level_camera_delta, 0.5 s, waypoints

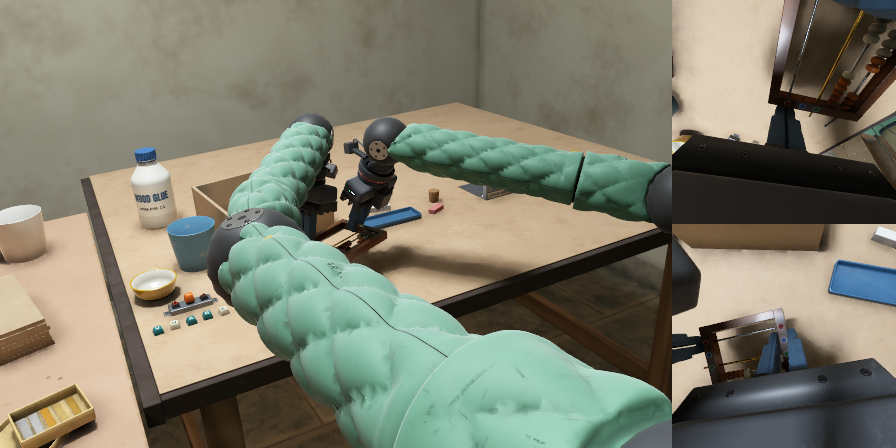R 0 520 1167, -33 90 29, 67 0 74, 12. L -99 520 1085, -13 98 -14, 74 0 -67, 2. Camera 597, -3 41 91, 100 8 0

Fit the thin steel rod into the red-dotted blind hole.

R500500500500499500488 L503500504500500499498
